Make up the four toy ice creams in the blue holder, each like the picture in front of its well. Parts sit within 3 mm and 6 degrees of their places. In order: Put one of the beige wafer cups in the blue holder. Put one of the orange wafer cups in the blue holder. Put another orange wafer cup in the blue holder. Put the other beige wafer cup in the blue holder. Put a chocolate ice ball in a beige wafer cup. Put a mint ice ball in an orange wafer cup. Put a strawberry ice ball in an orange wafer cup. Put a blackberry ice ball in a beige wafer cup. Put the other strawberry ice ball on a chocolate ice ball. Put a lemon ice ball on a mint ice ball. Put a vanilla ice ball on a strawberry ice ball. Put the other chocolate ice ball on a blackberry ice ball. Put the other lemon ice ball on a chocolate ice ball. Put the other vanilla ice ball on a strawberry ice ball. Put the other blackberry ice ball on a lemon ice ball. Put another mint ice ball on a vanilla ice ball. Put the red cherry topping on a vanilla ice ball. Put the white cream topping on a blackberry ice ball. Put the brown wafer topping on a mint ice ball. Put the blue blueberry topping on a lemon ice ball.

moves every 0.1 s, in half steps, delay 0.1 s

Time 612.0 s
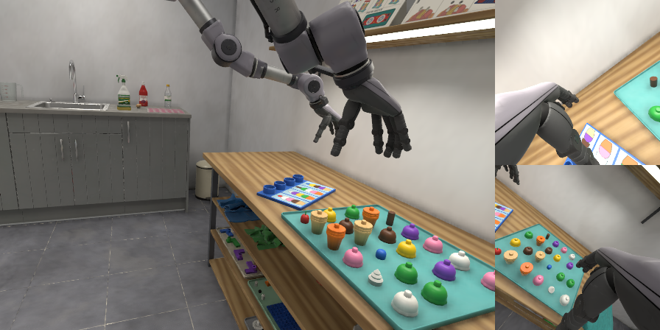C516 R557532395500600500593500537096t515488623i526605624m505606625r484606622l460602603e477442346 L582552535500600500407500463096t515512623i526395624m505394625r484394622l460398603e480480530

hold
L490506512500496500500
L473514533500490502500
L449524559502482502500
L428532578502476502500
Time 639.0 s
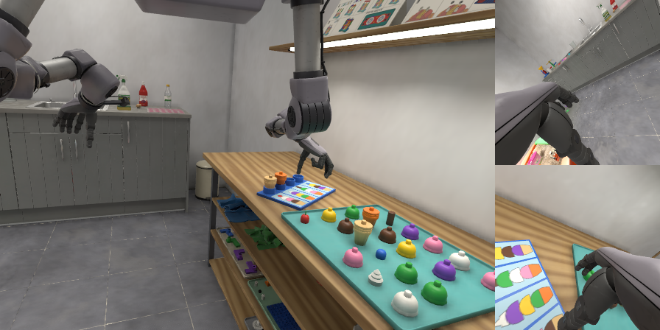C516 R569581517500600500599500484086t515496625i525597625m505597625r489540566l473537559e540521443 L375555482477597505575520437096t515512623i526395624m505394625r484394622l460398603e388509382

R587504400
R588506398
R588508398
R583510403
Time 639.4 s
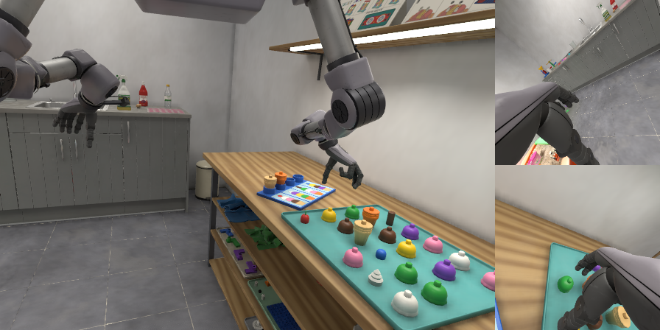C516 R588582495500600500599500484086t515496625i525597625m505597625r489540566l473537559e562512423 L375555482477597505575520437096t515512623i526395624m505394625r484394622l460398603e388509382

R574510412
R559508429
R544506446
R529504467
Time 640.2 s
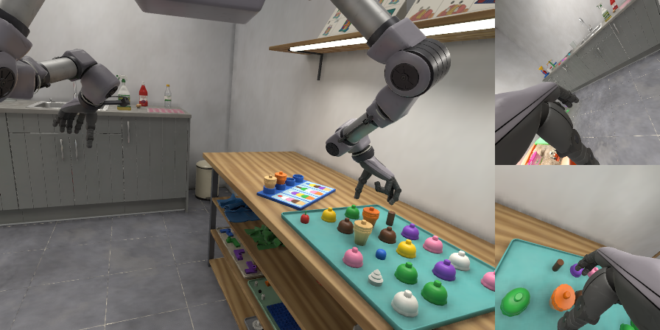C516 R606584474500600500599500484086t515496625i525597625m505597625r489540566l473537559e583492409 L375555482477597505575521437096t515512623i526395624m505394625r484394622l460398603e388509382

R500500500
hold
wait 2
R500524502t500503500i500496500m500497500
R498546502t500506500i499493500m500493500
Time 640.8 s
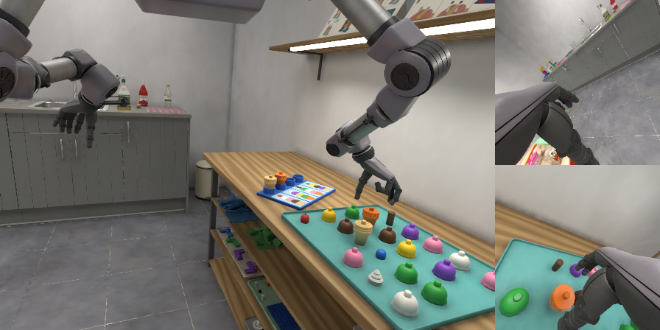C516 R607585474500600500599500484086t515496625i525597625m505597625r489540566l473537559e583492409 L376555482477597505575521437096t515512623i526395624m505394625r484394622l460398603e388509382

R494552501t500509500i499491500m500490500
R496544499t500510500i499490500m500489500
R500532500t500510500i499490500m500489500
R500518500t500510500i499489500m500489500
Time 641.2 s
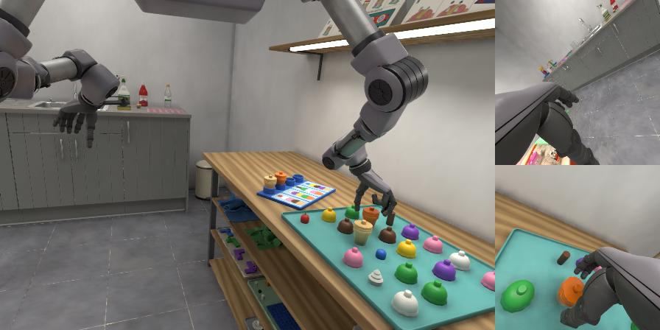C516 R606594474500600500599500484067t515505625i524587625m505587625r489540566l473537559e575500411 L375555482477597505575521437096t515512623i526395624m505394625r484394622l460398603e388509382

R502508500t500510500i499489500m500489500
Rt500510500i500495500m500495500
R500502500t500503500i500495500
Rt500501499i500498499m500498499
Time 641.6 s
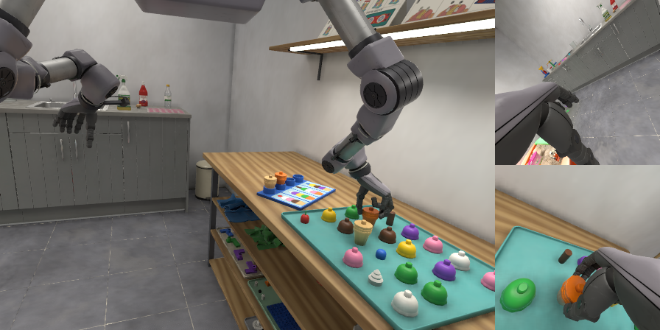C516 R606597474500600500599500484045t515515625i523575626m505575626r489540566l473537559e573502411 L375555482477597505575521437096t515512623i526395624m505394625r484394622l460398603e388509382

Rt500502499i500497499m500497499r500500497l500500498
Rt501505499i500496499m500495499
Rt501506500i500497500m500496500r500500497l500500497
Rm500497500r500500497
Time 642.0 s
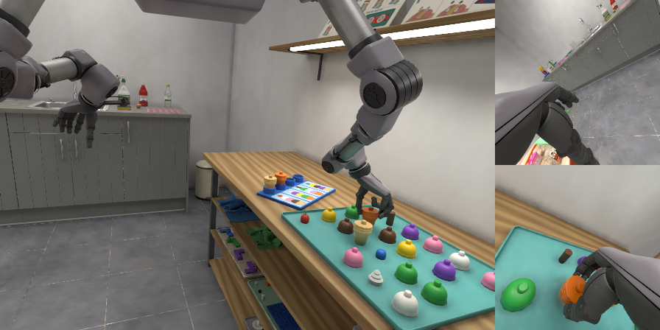C516 R606597474500600500599500484045t515515624i523574625m505574625r489540563l473537558e573502411 L375555482477597505575521437096t515512623i526395624m505394625r484394622l460398603e388509382

R500496500
R500476500r500501498l500501498
R500454502
R496430513500498500500
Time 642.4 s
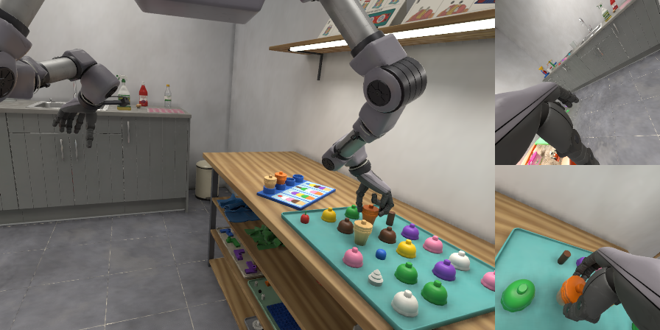C516 R606593474500600500599500484045t515515625i523574625m505574626r489541560l473538555e574500411 L375555482477597505575521437096t515512623i526395624m505394625r484394622l460398603e388509382

R483418529500494500500
R462434563500488500500
R443460597500484500500
R433474617500482502500
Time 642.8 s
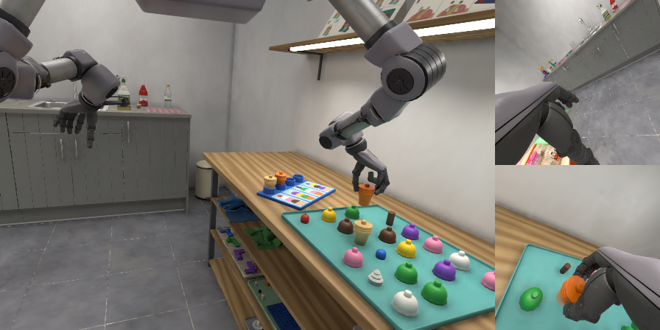C516 R601579483500600500599500490045t515515625i523574625m505574626r488541560l473538554e582494411 L376555481477597505575521437096t515512623i526395624m505394625r484394622l460398603e388509382

R431478619500480500500
R434480617500480500500
R433482617500480500500
R434484615500482500500
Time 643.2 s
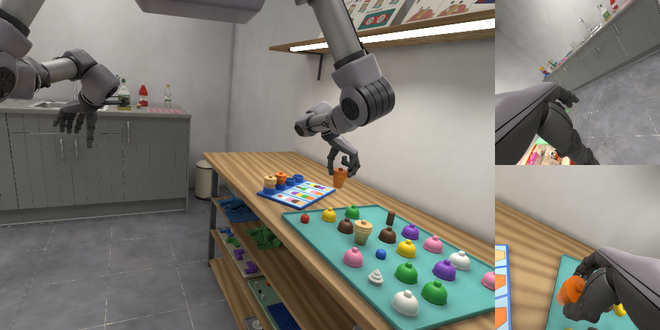C516 R586574509500600500600500504045t515515625i523574625m505574626r488541560l473538554e567510425 L375555482477597505575521437096t515512623i526395624m505394625r484394622l460398603e389509382

R434486613502482500500
R432488615502480500500
R435490617500480500500
R434494615500482500500
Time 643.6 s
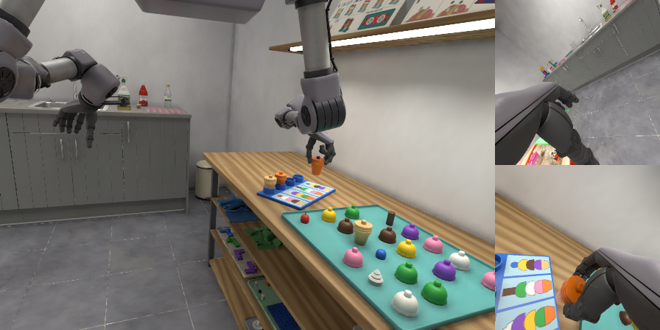C516 R571571534500600500598500519045t515515625i523574625m505574626r488541560l473538554e549519445 L375555482477597505575521437096t515512623i526395624m505394625r484394622l460398603e389509382

R434498615502480500500
R437506606502482500500
R447516592502484500500
R466534563502490500500
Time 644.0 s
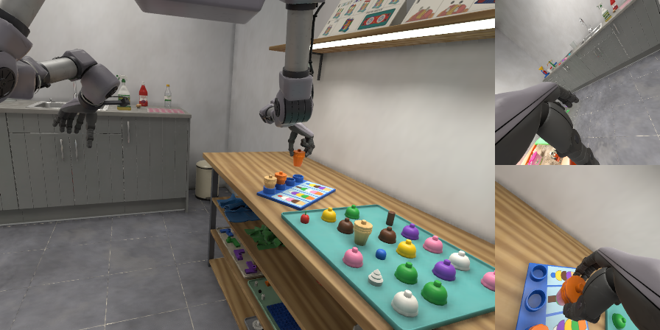C516 R558572558500600499595500532045t515515625i523574625m505574626r488541560l473538554e533518466 L375555482477597505575521437096t515512623i526395624m505394625r484394622l460398603e388509382

R484546527502496500500
R495542505
R500530500
R502516502
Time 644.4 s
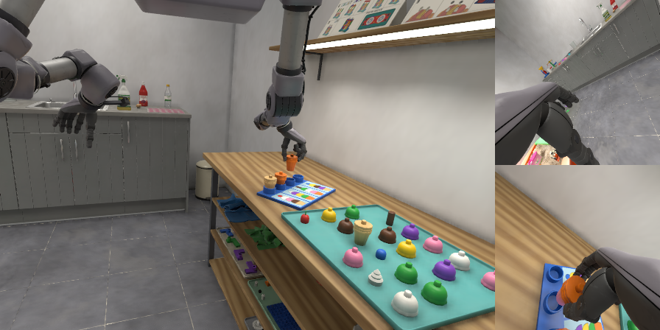C516 R554579564500600500594500535045t515515625i523574625m505574626r488541560l473538554e528515475 L375555481477597505575521437096t515512623i526395624m505394625r484394622l460398603e388509382

hold
R502502498
Rt499505499
hold
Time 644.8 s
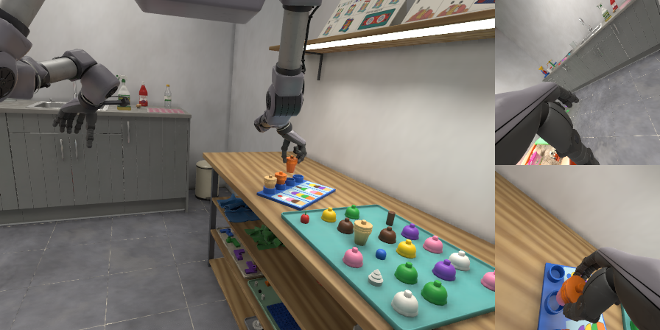C516 R554581565500600500594500535045t515515625i523574625m505574626r488541560l473538554e527515476 L375555482477597505575521437096t515512623i526395624m505394625r484394622l460398603e388509382

hold
hold
R502522500
R502544498
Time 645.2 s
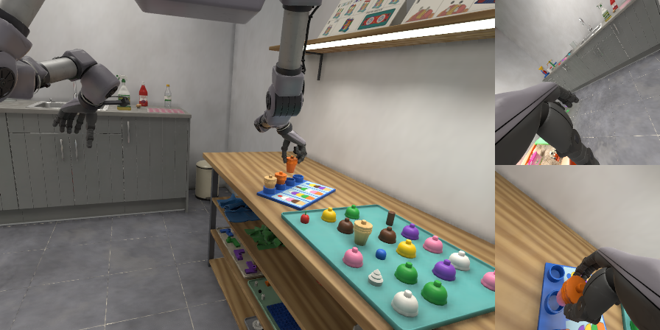C516 R554582565500600501594500535045t514515624i523574625m505574626r488541560l473538554e528515475 L375555482477597505575521437096t515512623i526395624m505394625r484394622l460398603e388509382

R500548498t501506500
R500540500
R500528502
R500520500
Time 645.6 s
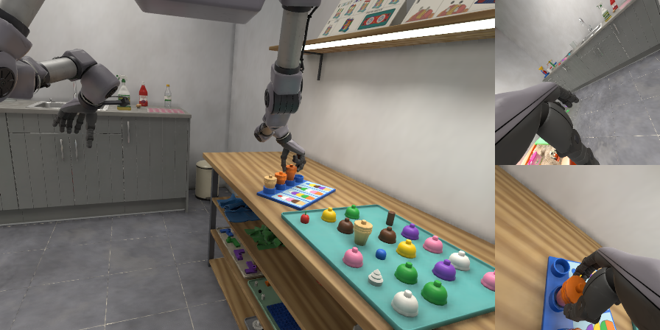C516 R554592564500600500594500535045t514515624i523574625m505574626r488541560l473538554e526514479 L375555482477597505575521437096t515512623i526395624m505394625r484394622l460398603e388509382

R500516500
R500514500
R500510500
R500508500
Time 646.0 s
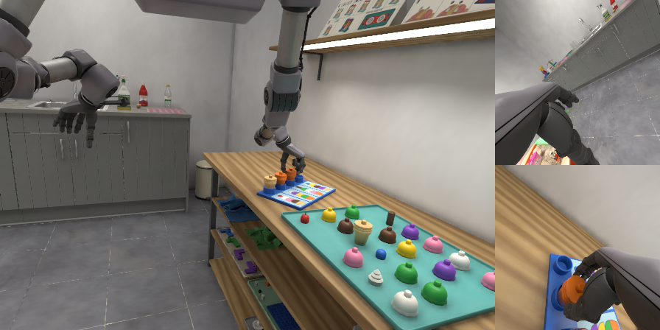C516 R554595564500600500594500535045t514515625i523574625m505574626r488541560l473538554e526513481 L375555482477597505575521437096t515512623i526395624m505394625r484394622l460398603e388509382

hold
hold
hold
R500502498t501504500i500498500
R500504498t500501500i500499500m500499500
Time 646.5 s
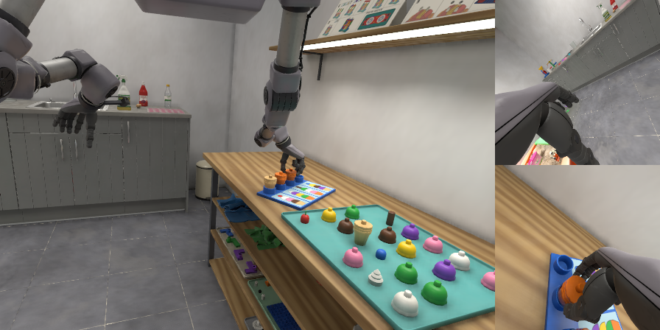C516 R554595564500600500594500535045t515515625i523574625m505574626r488541560l473538554e526512482 L375555482477597505575521437096t515512623i526395624m505394625r484394622l460398603e388509382

Rt500499500i500501500m500501500
hold
R500498500t500499500i500501500m500501500
R500490500t500499500i500501500m500502500
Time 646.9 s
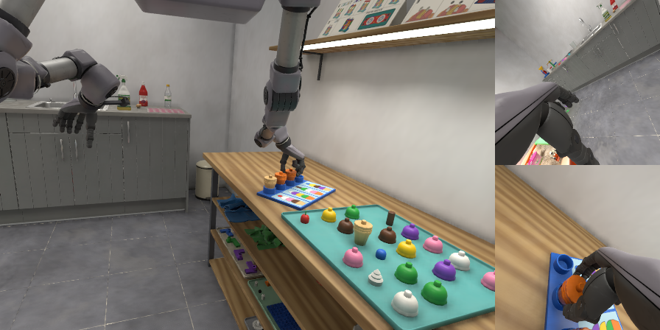C516 R554596564500600500594500535047t515514625i523575625m505575626r488541560l473538554e526512482 L375555482477597505575521437096t515512623i526395624m505394625r484394622l460398603e388509382

R500476500t500497500i500503500m500503500
R502464498t500494500i501508500m500508500r500500502l500500502
R504448489498502500500t500492500i501511500m500510500r500499504l500499503
R509436472498504500500t500490500i501511500m500512500r500499504l500499504
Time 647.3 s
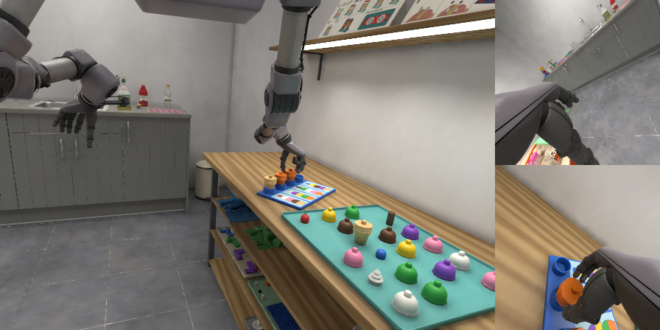C516 R554591564500600500594500535054t515510625i523579626m505579626r488541561l473538555e527514479 L375555482477597505575521437096t515512623i526395624m505394625r484394622l460398603e388509382

R521452434500510500500t500490500i501511500m500511500r500499503
R533478395500518500500t500490500i501510500m500510500r500500502l500500502
R540494374500522500500t500494500
R539496374498522500500t500498500
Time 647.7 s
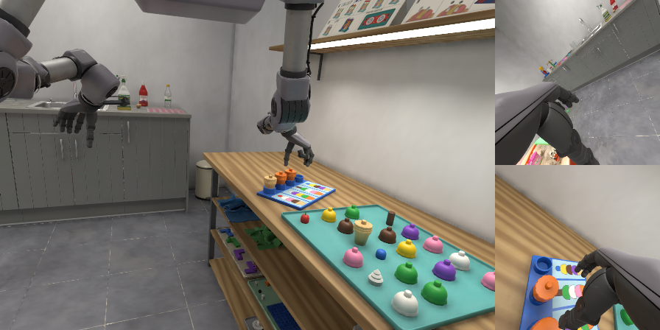C516 R559581551500600500596500528081t515498625i525594626m505594626r489540565l473537559e532519463 L375555482477597505575521437096t515512623i526395624m505394625r484394622l460398603e388509382

R540496376498522500500
R539500374498522500500
R540502376500522500500
R540502378500522500500
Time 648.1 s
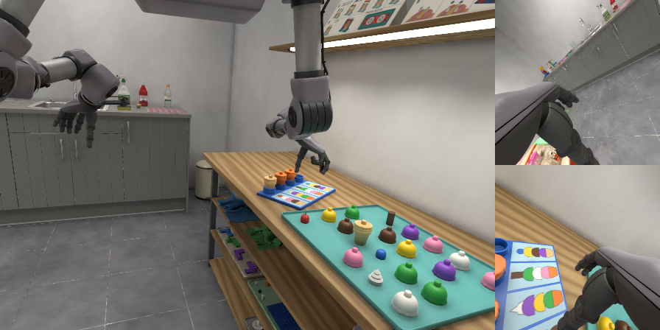C516 R567580524500600500599500512086t515496625i525597626m505597626r489540566l473537559e542521439 L375555482477597505575520437096t515512623i526395624m505394625r484394622l460398603e388509382

R540502376498522500500
R538504378498520500500
R538504376498520500500
R540506376498522500500
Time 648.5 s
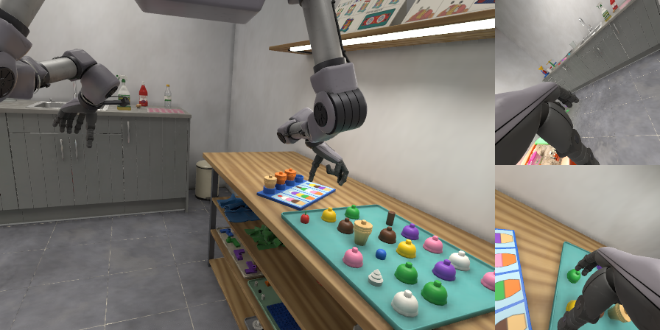C516 R575581497500600500600500496086t515496625i525597626m505597626r489540566l473537559e553514418 L375555482477597505575520437096t515512623i526395624m505394625r484394622l460398603e388509382

R538508378500522500500
R539508380500522500500
R536508386498520500500
R533508397498518500500
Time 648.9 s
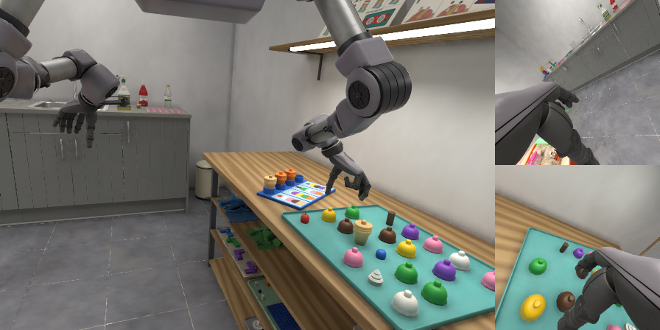C516 R584582470500600501598500480086t515496625i525597626m505597626r489540566l473537559e564502400 L375555481477597505575520437096t515512623i526395624m505394625r484394622l460398603e388509382

R526506414500514500500
R518504438500510500500
R511504460500508500500
R508502474
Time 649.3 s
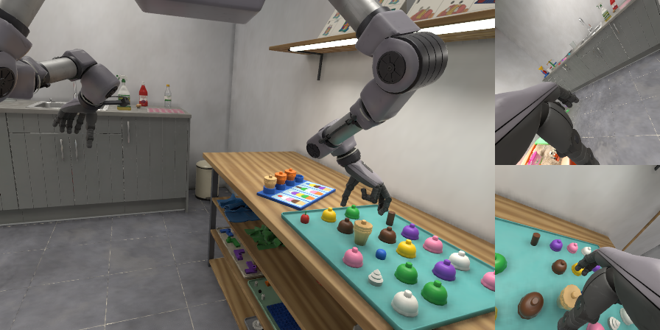C516 R589583453500600500596500470086t515496625i525597626m505597626r489540566l473537559e570490391 L375555481477597505575521437096t515512623i526395624m505394625r484394622l460398603e388509382

R504502487498502500500
hold
R502500500
hold
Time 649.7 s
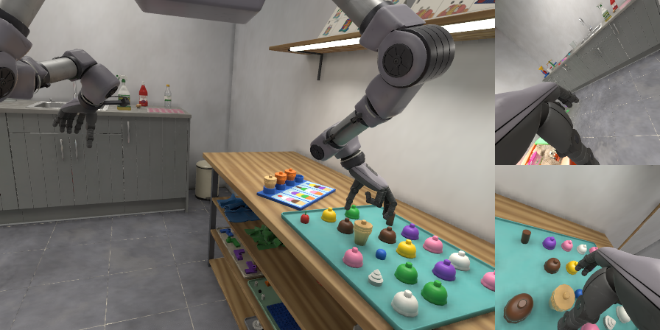C516 R590584448499600500594500467086t515496625i525597626m505597626r489540566l473537559e570489390 L375555482477597505575521437096t515512623i526395624m505394625r484394622l460398603e388509382

R500500500
hold
hold
hold
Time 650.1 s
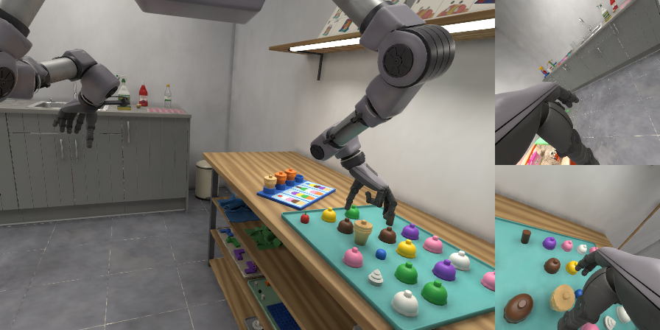C516 R590584448500600500594500467086t515496625i525597626m505597626r489540566l473537559e571489390 L375555482477597505575521437096t515512623i526395624m505394625r484394622l460398603e388509382

R500524500t500502500i500497500m500497500
R498548500t500506500i499494500m500494500
R494552501t500509500i499491500m500491500
R496546501t500510500i499490500m500490500
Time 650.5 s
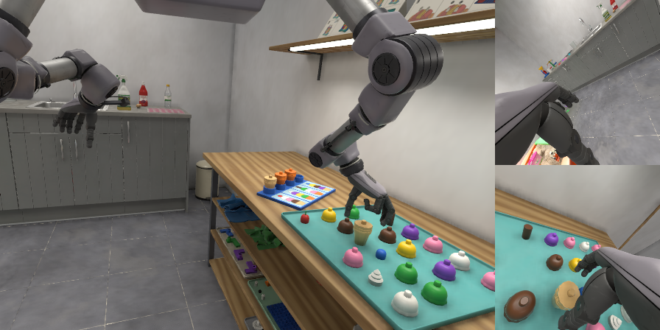C516 R590589448499600500594500467080t515498625i525594626m505594626r489540566l473537559e567492391 L375555482477597505575521437096t515512623i526395624m505394625r484394622l460398603e388509382

R500532500t500509500i499490500m500489500
R500518500t500509500i499490500m500489500
R500508500t500509500i499489500m500489500
Rt500509500i500495500m500494500
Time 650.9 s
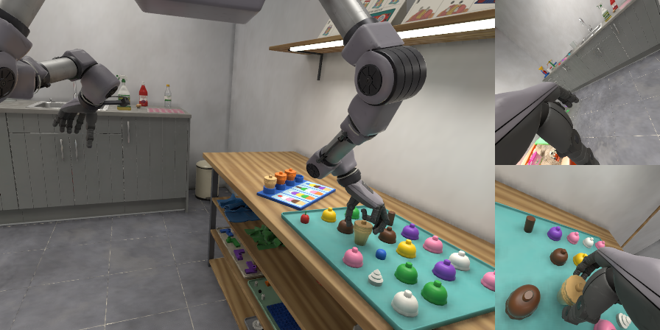C516 R590597448499600500595500467052t515512625i523579626m505579626r489540566l473537559e563497393 L375555482477597505575521437096t515512623i526395624m505394625r484394622l460398603e388509382

Rt500509500i500495500m500495500
Rt500500499i500497499m500498499
Rt501501499i500496499m500496498r500500498l500500498
Rt501502499r500500497
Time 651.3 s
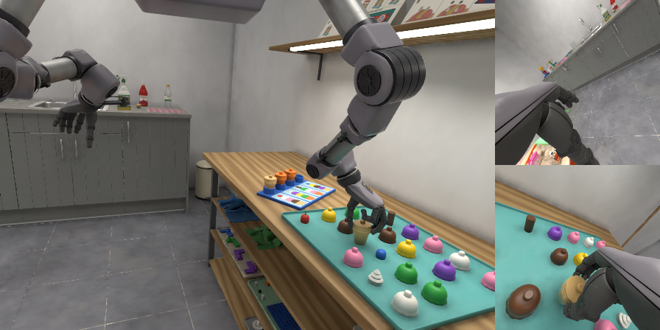C516 R590597448499600500594500467045t515515625i523575626m505575626r489540566l473537559e562497393 L375555482477597505575521437096t515512623i526395624m505394625r484394622l460398603e388509382

Rt501507500i500496500m500496500l500500497
Rr500500497
R500498500
R500478500t500506499m500497499r500501498l500501498
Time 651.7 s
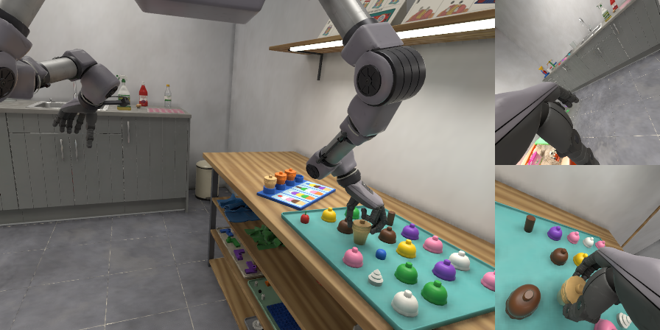C516 R590597448500600500594500467045t515514625i523574626m505573626r489540562l473538556e562497393 L375555482477597505575521437096t515512623i526395624m505394625r484394622l460398603e388509382

R500454502502500500500
R498430514502494500500
R493420534500486498500
R486438575500472500500
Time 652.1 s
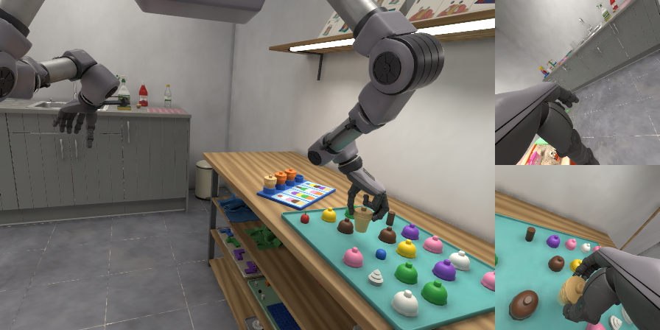C516 R590585450500600500595500470045t515514624i523574626m505573626r488541560l473538554e567492390 L375555481477597505575521437096t515512623i526395624m505394625r484394622l460398603e388509382

R479464613500458500500
R476478632500450500500
R474482634500448500500
R476482634500448500500
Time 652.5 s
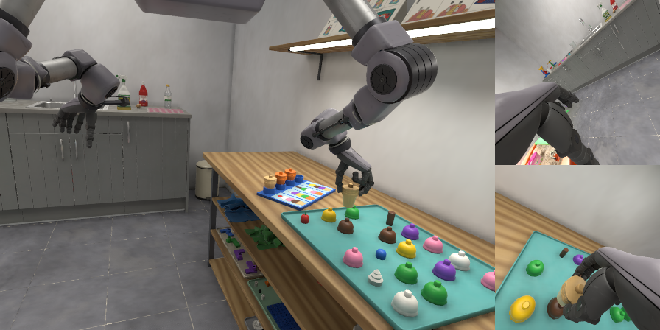C516 R586578470500600500600500496045t515514624i523574626m505573626r488541560l473538554e570495397 L375555482477597505575521437096t515512623i526395624m505394625r484394622l460398603e388509382

R476484632500450500500
R476484632502450500500
R476486634502448500500
R475486630502450500500
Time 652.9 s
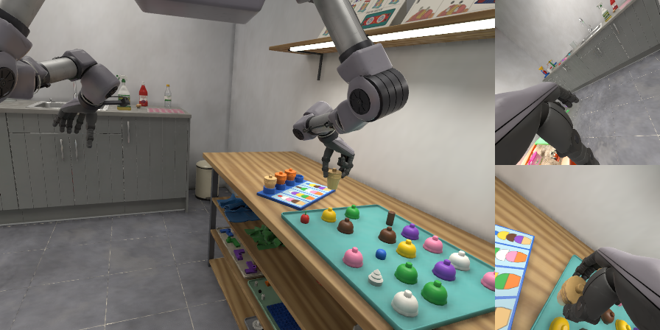C516 R580574503500600500592500539045t515514624i523574626m505573626r488541560l473538554e567506411 L375555482477597505575521437096t515512623i526395624m505394625r484394622l460398603e388509382

R475488630502450500500
R476490634502448500500
R475490630500450500500
R475492630500450500500
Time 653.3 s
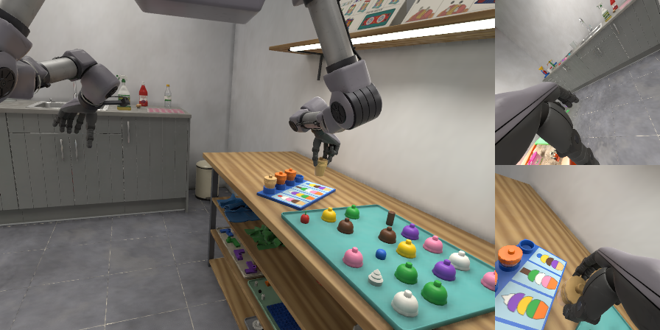C516 R575572532500600500571500570045t515514624i523574626m505573626r488541560l473538554e563513430 L375555482477597505575521437096t515512623i526395624m505394625r484394622l460398603e388509382

R476494632502450500500
R476498634502448500500
R477504626500450500500
R479510615500456500500
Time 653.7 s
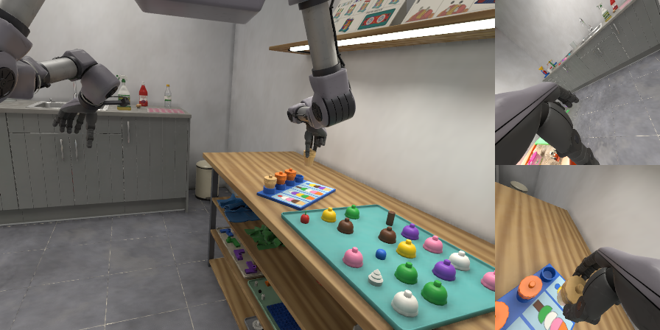C516 R570571557500600500544500590045t515514624i523574626m505573626r488541560l473538554e557515453 L375555482477597505575521437096t515512623i526395624m505394625r484394622l460398603e388509382

R480518601502462502500
R488534563502476502500
R494546527500488500500
R497544505
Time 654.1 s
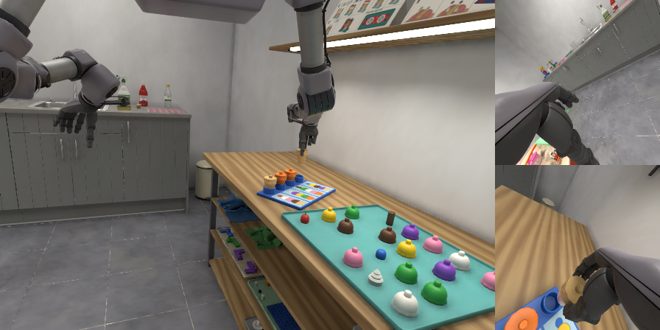C516 R566576579500600500517500599045t515514624i523574626m505573626r488541560l473538554e550511475 L375555482477597505575521437096t515512623i526395624m505394625r484394622l460398603e388509382

R498530498
R500516498
R500508500
hold
